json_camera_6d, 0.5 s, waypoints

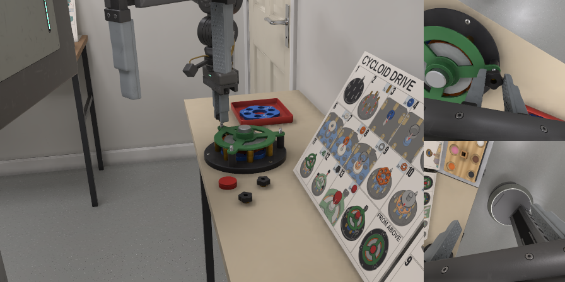R -33 -70 519, 5 92 38, -74 29 -61, 110. L 24 -65 1267, 5 92 38, -38 -34 86, 26. Base. Camera 511, -5 -92 -38
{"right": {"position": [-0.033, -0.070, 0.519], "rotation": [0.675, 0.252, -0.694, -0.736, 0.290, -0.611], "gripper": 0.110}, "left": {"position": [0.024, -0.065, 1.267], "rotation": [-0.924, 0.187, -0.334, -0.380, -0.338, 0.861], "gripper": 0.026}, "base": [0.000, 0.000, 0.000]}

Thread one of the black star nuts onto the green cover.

{"right": {"position": [-0.032, -0.070, 0.518], "rotation": [0.675, 0.253, -0.693, -0.736, 0.290, -0.611], "gripper": 0.110}, "left": {"position": [0.024, -0.057, 1.270], "rotation": [-0.858, 0.235, -0.456, -0.511, -0.306, 0.804], "gripper": 0.000}, "base": [0.000, 0.000, 0.000]}
